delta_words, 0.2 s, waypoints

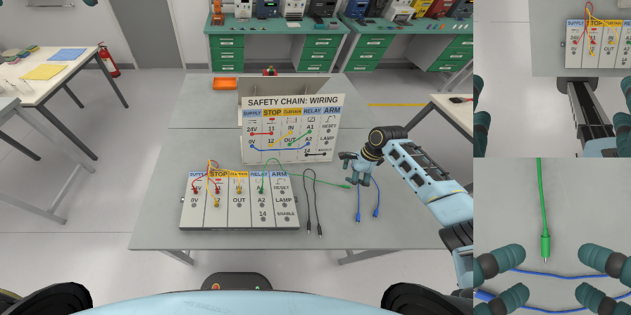R 446 598 362, 1 100 0, 18 0 98, 36, tips 19 -26 111, 19 26 110, -19 26 111, -19 -26 111. L -271 55 340, 0 100 0, 100 0 0, 112, tips 19 66 131, 19 -66 131, -19 -66 131, -19 66 131. Base. Head 0 53. Camera 1524, 0 80 60, 100 0 0

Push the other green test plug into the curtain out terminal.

R left 2 down 11 near 1 close 6t500503499i500496499m500496499r500503499 L right 0 B500500500
